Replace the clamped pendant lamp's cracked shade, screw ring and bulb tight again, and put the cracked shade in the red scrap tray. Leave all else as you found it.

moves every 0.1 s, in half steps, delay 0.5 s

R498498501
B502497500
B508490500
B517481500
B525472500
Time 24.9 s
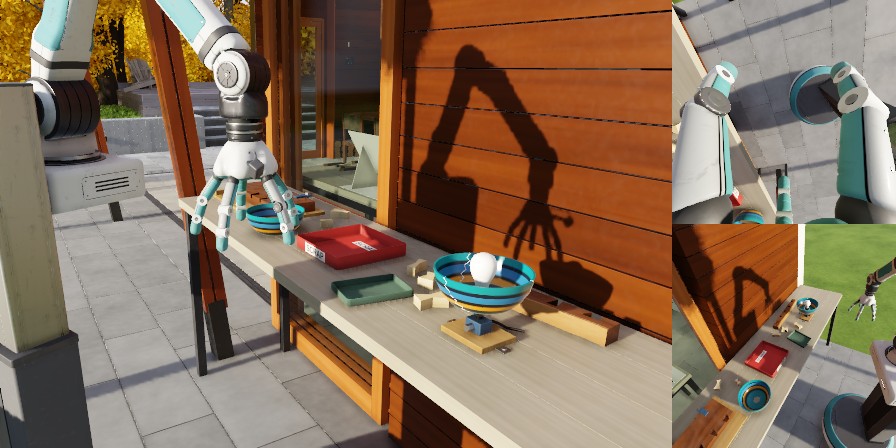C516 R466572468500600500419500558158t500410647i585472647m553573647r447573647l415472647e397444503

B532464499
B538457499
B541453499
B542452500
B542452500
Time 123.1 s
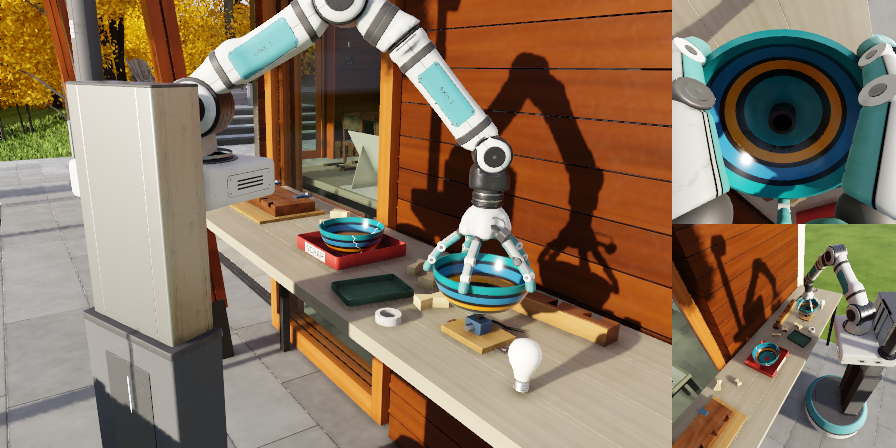C516 R578607506500600500435500576158t500390633i606465633m564588635r436588634l394465633e504473516

hold
hold
hold
R496486500t500502501i498500500m499499501r501498501l502501501
R492474502t500505504i494502503m496495504r504495504l506502504
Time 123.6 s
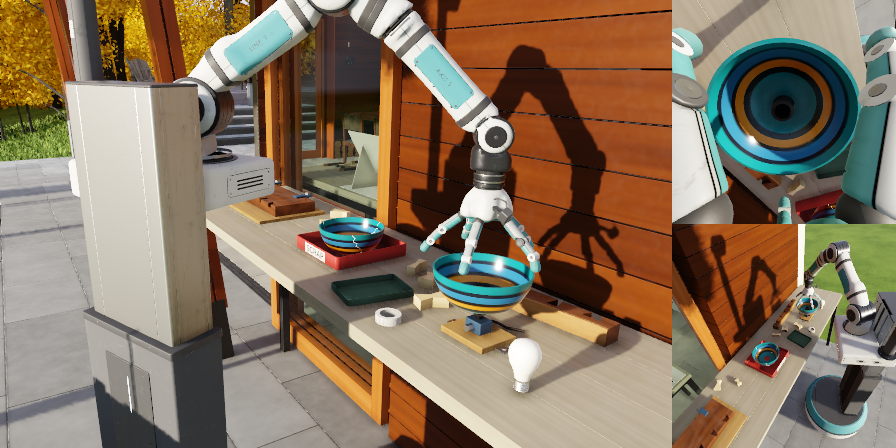C516 R578598506500600500435500576158t500384627i612464629m570595629r432595630l388463629e501469516

R481466507t500508507i491503505m494492506r505493505l509503505
R463464512500498500500t500510508i492503505m493491507r506492506l509503506
R442470520500496500500t500511508i492503506m493491507r506491507l510503507
R427478526500494500500t500511508i490503508m493491508r507491508l510503508
R419488528501494502500t500510507i489503508m493491508r507491508l511504508
R416496530501492502500t500509506i489503507m494491507r507491507l511504507
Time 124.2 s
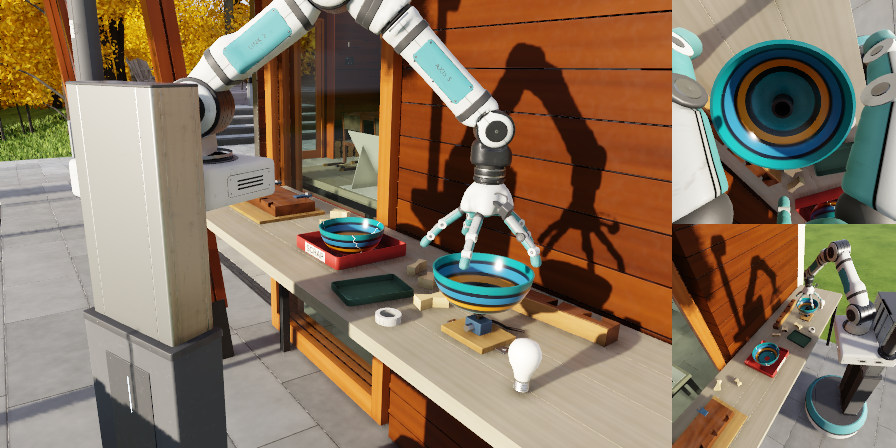C516 R577595506500600500435500576158t500386630i606466633m567592631r434591632l393465632e499466517

R416504530500492500500t500509505i489504505m493491505r507490505l512504505
R416508530500492500500t500508504i489504503m493491503r507490503l511504503
R416516530501492502500t500507502i490503501m494491501r506492501l509503501
R419524528501492502500t500506500i491503500m494492500r505493500l509503500
R427538526500492500500t500506500i491503500m495492500r505493500l509503500
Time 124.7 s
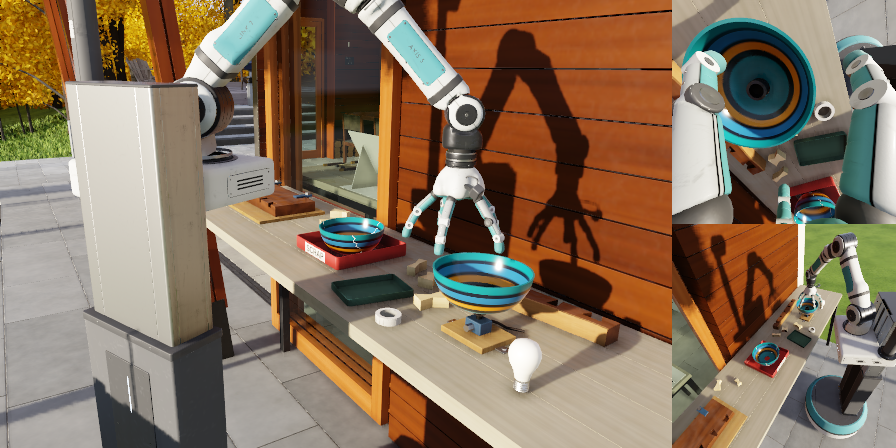C516 R560589512500600500432500573158t500403642i593470643m557579643r443579643l408470643e487455520

R439550522500494500500t500506500i491503500m494492500r506492500l510503500
R463568512t500507500i490503500m494492500r506491500l510503500
R487580505500498500500t500509500i490503500m494491500r506491500l510503500
R498586501t500510500i489503500m493491500r506491500l510503500
R500582500t500509500i489503500m493491500r507491500l511503500
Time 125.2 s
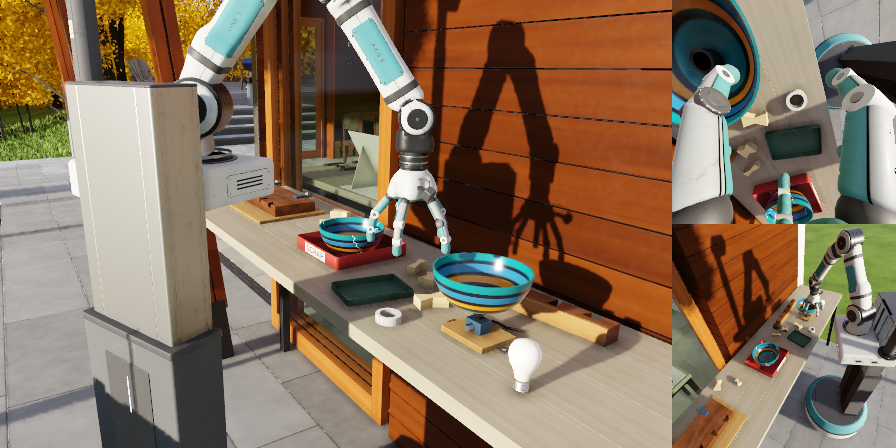C516 R539594520500600500427500568147t500415647i576475646m547564646r453565647l424476647e479449523

R499572498t500509500i489504500m493491500r507491500l511504500
R499562498500500500500t500509500i489504500m493491500r507491500l511504500
R497552499t500509500i490503500m494492500r506492500l510503500
R498540501t500509500i495502500m497496500r503496500l505501500
R497528499t500509500i496501500m498497500r502497500l503501500
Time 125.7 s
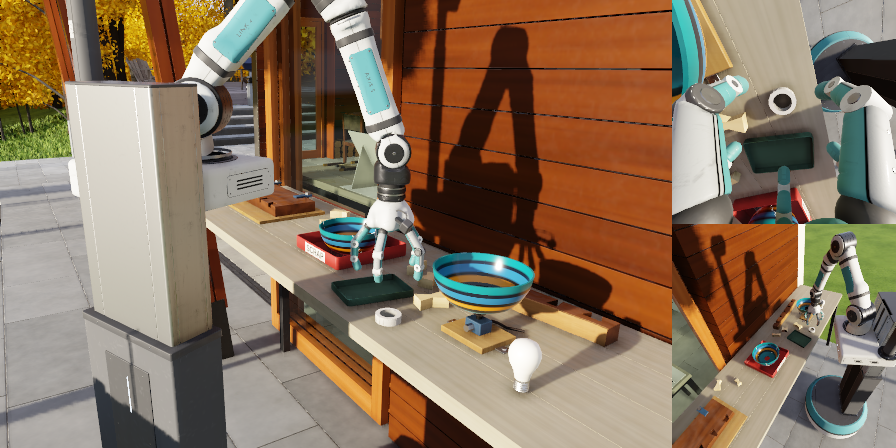C516 R532614523500600500425500566116t500429647i561480646m537551646r462551647l440480647e493460524

R497518499t500510500
R497508499t500502499i495502499m497496499r503496499l505502499
Rt500505499i490503498m494491498r507491498l511504498
Rt500503500i501500500m501500500r500500501l499500500
Rt500504500i499500500m499498500r501498500l501500500
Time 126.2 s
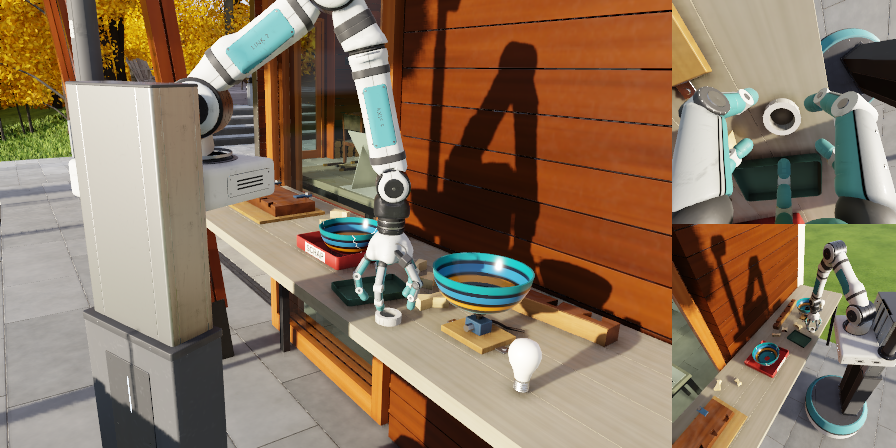C516 R532629523499600500425499566089t500443647i547485646m529541647r471541647l453484647e502470523

R500502500t500500501i501500501m500500501r500500501l500500501
R501516502t500503500i498501501
R501530502t500501500i499500500r501499500l501500500
R498534501t500506499i493502499m496494499r505493499l507502499
R500528500t500503500i499500500m500500501r499500500l500500501
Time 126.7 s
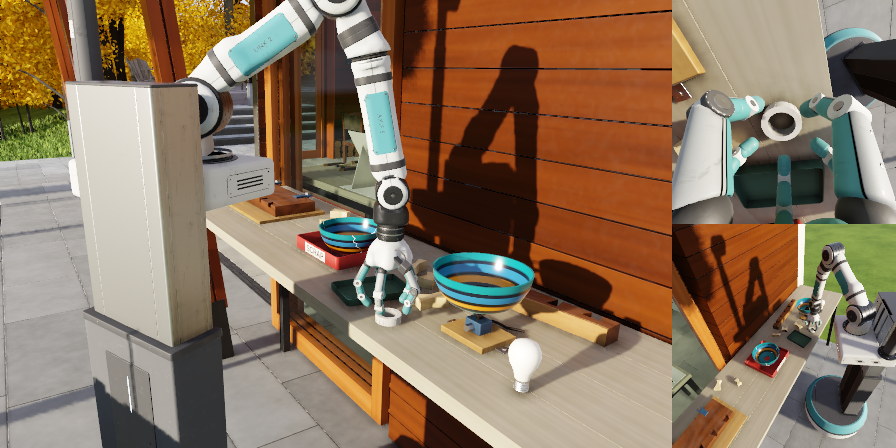C516 R532631523500600500425500566075t500452646i542486646m526536646r474536646l458487646e503471523

R500514500t500503500i497501500m498498500r501498500l503501500
R497504499t500500501i503499500m502502500r498503500l497499500
Ri502499501m501502500
hold
Rt500503499i499500500m499499500r501499500l502501500
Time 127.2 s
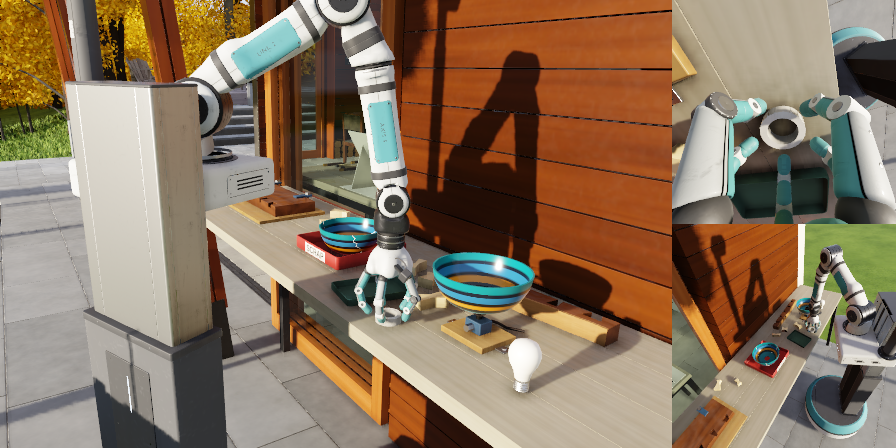C516 R533637523499600500425499566066t500456646i538487646m524532646r477532646l462488646e507476524

Rt500506499i495502500m497495500r503495500l506502500
R497498499t500509500i492503500m495493500r505493500l509503500
Rt500510500i490504500m494491500r506491500l510503500
Rt500510500i489504500m494491500r506492500l510503500
Rt500502498i496501498m497496498r502498498l504501498
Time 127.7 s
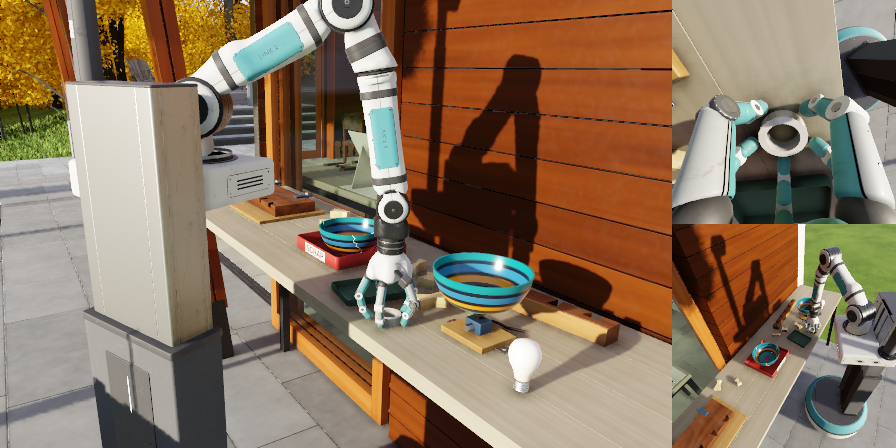C516 R533638523500600500425500566069t500457647i540487647m525534646r475534646l460487646e508477523

Rt500506496i489503494m493491494r506492495l511503494
Rt500511494i483505491m489485491r510486492l517505491
hold
Ri484506493m490486493
hold
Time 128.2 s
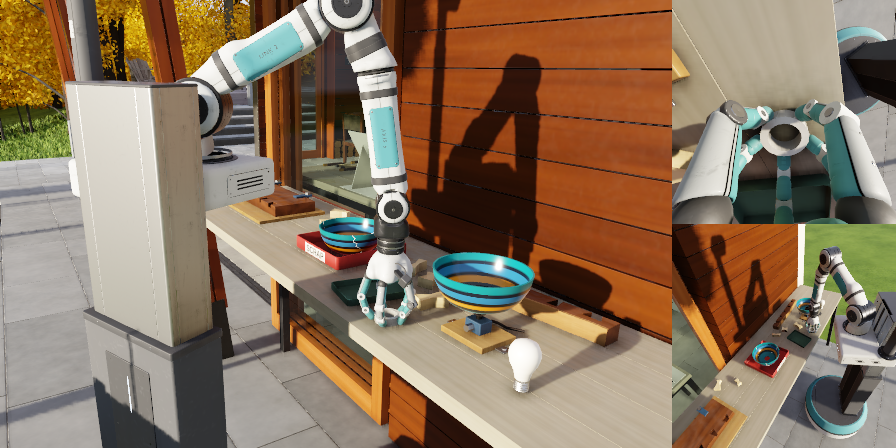C516 R533638523500600500425500566053t500466647i533489648m521528648r480528647l467490648e508477523

R497494499
R497474499m491486493
R497448499
R498414501
R500386500500498500500
R505370497500494500500
R517368490500490500500
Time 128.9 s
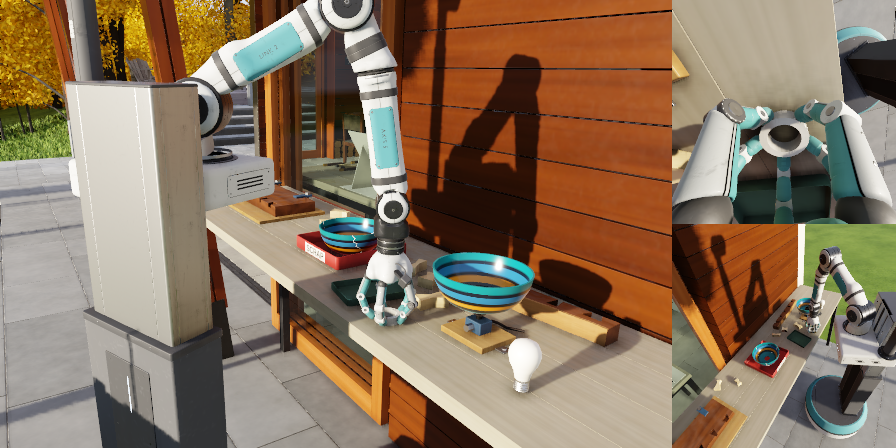C516 R533638523500600500425499566051t500467646i532489646m520528646r480527646l468489646e506475523

R551384480501484502500
R587410466501480502500
R614448457499480503500
R627482452498478501500
R629512451500478500500
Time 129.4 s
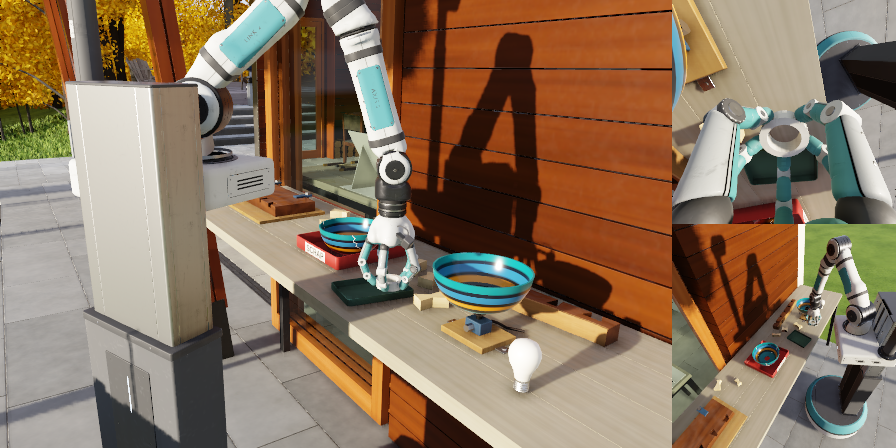C516 R534611523500600500423500564051t500467646i532489646m520528646r480527646l468489646e487455524

R618530453502478499500
R592550463499482498500
R562560476499486498500
R531554489
R508540498
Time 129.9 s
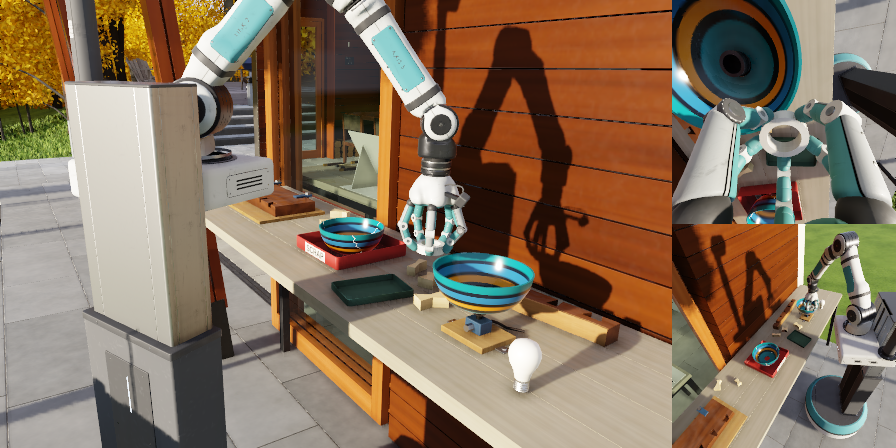C516 R560595513499600500412499548051t500467646i532489646m520528646r480527646l468489646e493460519

R497520499
R496506500
hold
hold
hold
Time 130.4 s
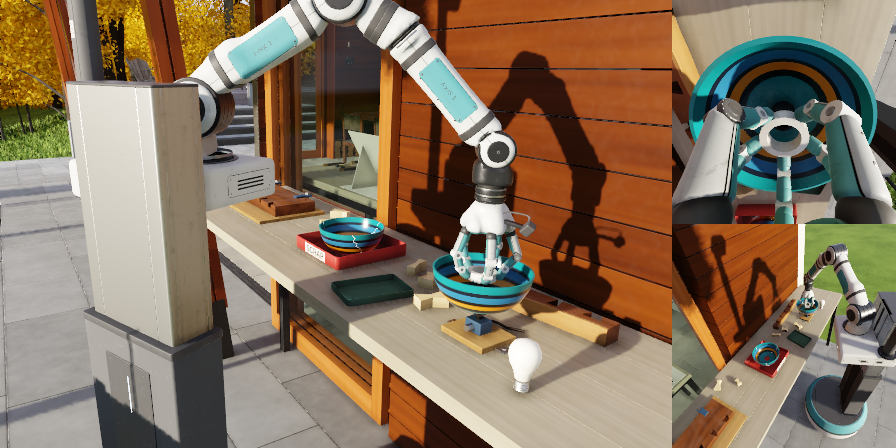C516 R579608505498600500407498537051t500467646i532489646m520528646r480527646l468489646e506476515

R500502500m492485493l516506493
R500506500
R498508501
R497508499
R497510499
R497510499
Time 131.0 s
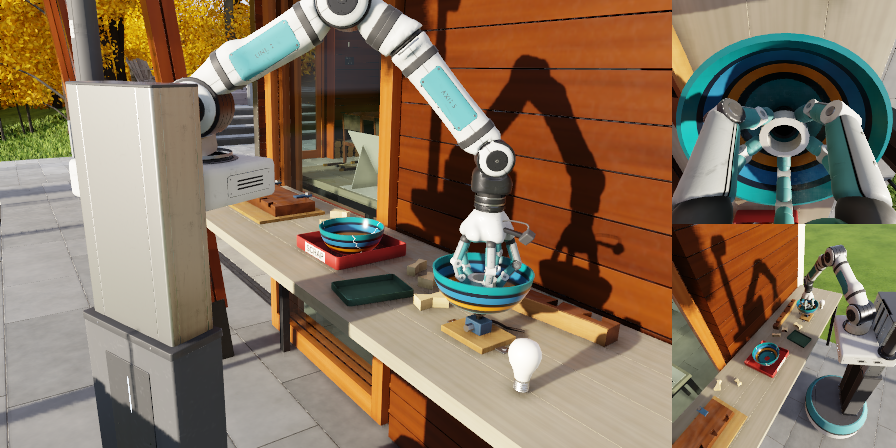C516 R579610505499600500407499537051t500467646i532489646m520528646r480527646l468489646e507477515

R497508499
R497508499
R497508499
R498508501
R498508501
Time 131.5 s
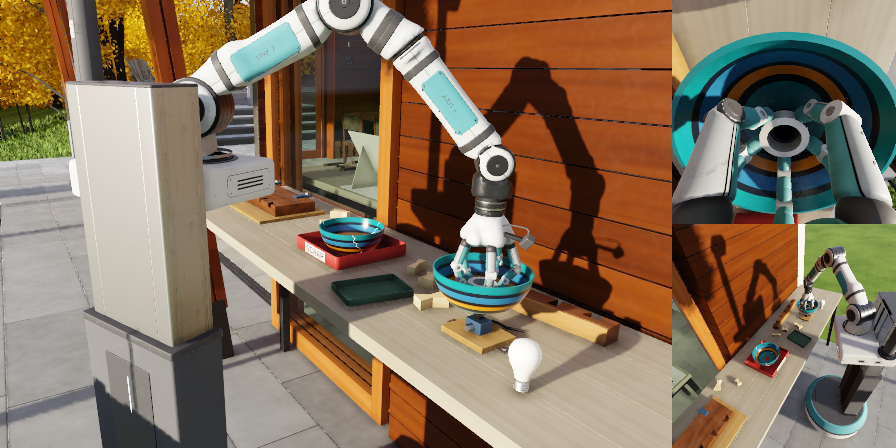C516 R579613505499600500407499537051t500467646i532489646m520527646r480527646l468490646e508479515

R496508500
R497508499
R497508499
R497512499
R497498499
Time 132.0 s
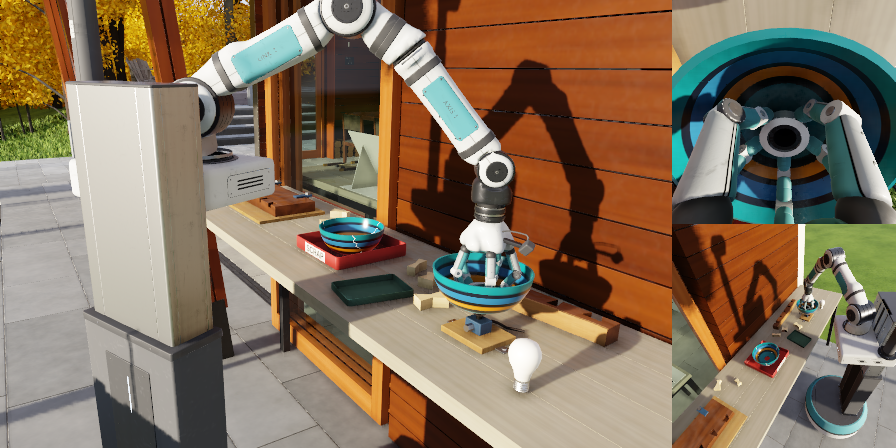C516 R579616505499600500407499537051t500467646i532489646m520527646r480527646l468490646e509480515

hold
hold
Rt500510497r508486494l516504494
hold
hold
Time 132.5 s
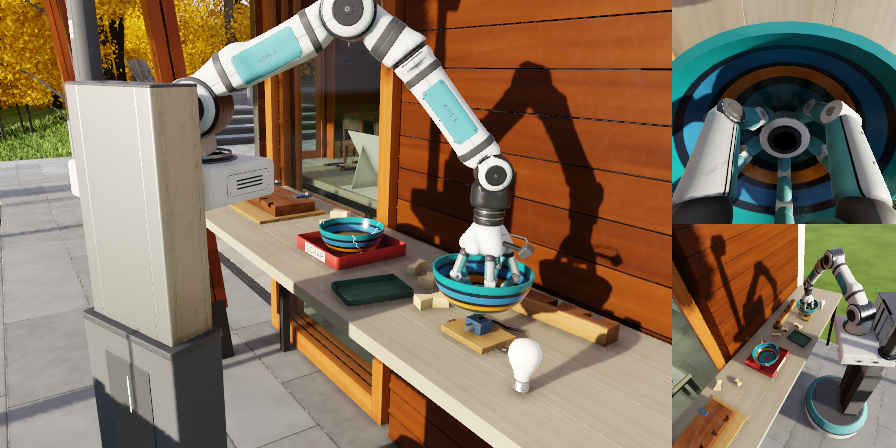C516 R579617505500600500407499537051t500467645i532489646m520527646r481527645l468490645e509481515

R498498501499544498500
R497500499499588498500
R497500499499604498500
R497500499500606500500
R498500501500606500500
R498500501500606500500
R497500499500606500500
